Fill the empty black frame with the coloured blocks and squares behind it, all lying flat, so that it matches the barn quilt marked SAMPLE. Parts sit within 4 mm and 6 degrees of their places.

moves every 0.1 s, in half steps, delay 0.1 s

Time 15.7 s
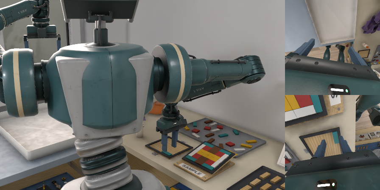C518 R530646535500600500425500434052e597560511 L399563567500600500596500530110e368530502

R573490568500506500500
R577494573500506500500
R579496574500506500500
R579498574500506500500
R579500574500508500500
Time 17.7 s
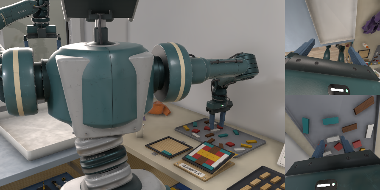C518 R588648589500600500415500448052e591560521 L399563567500600500596500530110e368529501

R498512499
R498520499500498500500
R497520501
R499512502
R500506500
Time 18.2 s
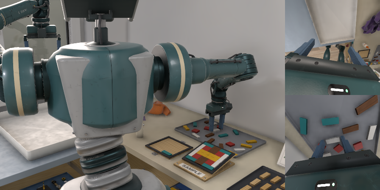C518 R588652589500600500415500447052e590561523 L399563567500600500596500530110e368529501

hold
hold
R500500500500500500490
hold
hold
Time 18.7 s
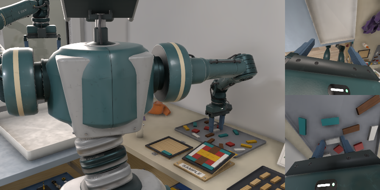C518 R588652589500600500415500447045e590561523 L399563567500600500596500530110e368529501

hold
R500498500
R500488500
R497476498
R482472484
R467476467500496500500
